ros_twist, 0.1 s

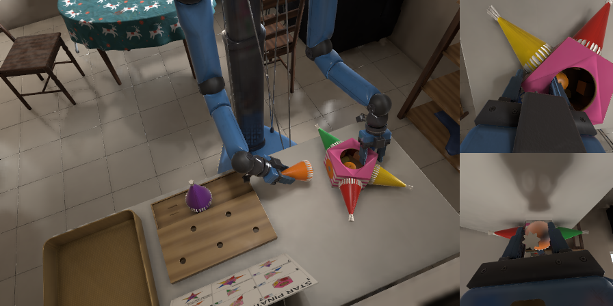R 443 -64 95, 13 71 -69, -99 7 -12, 47. L 504 250 89, 39 -9 -92, -24 -97 0, 54. Base. Camera 900 -361 1094, -53 11 -84, 35 93 -10

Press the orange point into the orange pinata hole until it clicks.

right_twist: {linear: {x: -0.022, y: 0.141, z: -0.109}, angular: {x: 0.52, y: 0.18, z: -0.33}}
right_gripper: {position: 0.044}
left_twist: {linear: {x: 0.000, y: 0.000, z: 0.000}, angular: {x: 0.00, y: 0.00, z: 0.00}}
left_gripper: {position: 0.044}
cmd_vel: {linear: {x: 0.000, y: 0.000}, angular: {z: 0.00}}
